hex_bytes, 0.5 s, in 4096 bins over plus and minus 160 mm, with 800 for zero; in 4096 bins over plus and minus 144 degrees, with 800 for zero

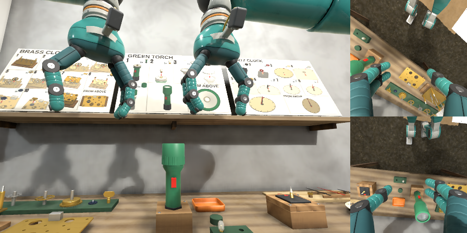R 78 -70 272, -1 100 0, -97 -1 -23, 69, tips 0 -44 146, 12 42 146, -12 42 146. L -135 -64 250, 0 100 0, -78 0 -63, 76, tips 0 47 146, 12 -46 147, -12 -46 147. Base. Head -14 -10. Camera 193, 0 -18 98, 100 0 0

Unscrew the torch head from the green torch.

80080080080080080073B800800800800800800800800800800800800800800800666800800800800800800800800800D8D4E57A1800800
